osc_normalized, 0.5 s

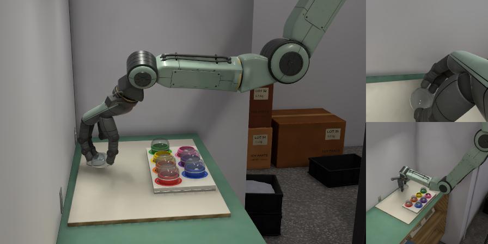R 693 -204 58, 1 0 -100, 57 -82 0, 41, tips 20 25 148, 31 86 150, 8 86 150, -13 48 73. Base. Camera 906 919 464, -35 -90 -27, -93 36 1

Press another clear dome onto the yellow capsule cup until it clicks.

[-0.626, 0.017, 0.098, 0.000, 0.000, 0.000, 0.54, 0.001, 0.011, -0.001, 0.000, 0.000, 0.000, 0.000, 0.000, 0.000, 0.000, 0.008, -0.018, 0.000, 0.000, 0.000]
